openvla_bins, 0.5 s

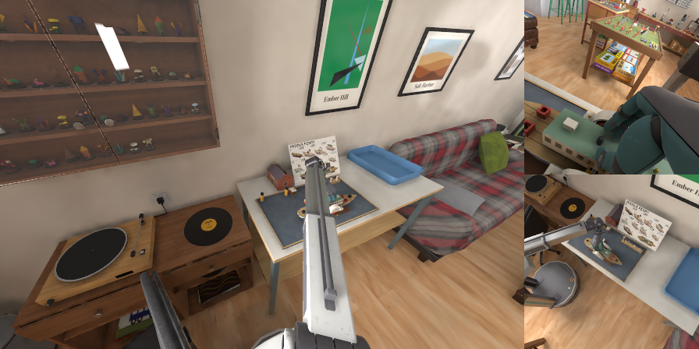R 391 135 1000, 28 72 64, 38 53 -76, 23, tips 15 28 122, 21 67 123, 4 66 122, -12 65 118, -28 69 108. Base. Camera 812, 0 -81 -58

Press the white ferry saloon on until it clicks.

128 132 131 128 128 128 65 128 128 128 128 128 128 128 129 128 126 130 130 128 128 128 128 128 128
